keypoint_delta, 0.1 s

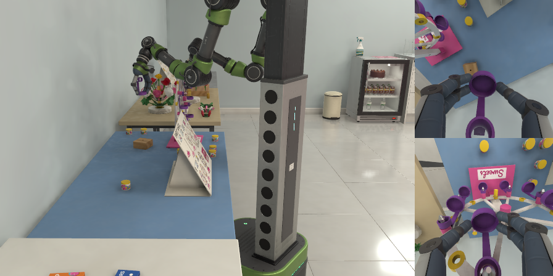R -109 376 2303, -23 97 -1, -4 -2 -100, 41, tips 0 -29 145, 12 29 146, -12 29 146. L -338 368 2045, -2 100 3, -60 1 -80, 40, tips 0 28 144, 12 -29 146, -12 -29 146. Base. Camera 706, 0 29 96, 100 0 0

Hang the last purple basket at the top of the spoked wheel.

R500500500500500505500500495t500497500i500503500m500503500 L500500500509500513491500488t500489497i500509498m500510498 B500500500
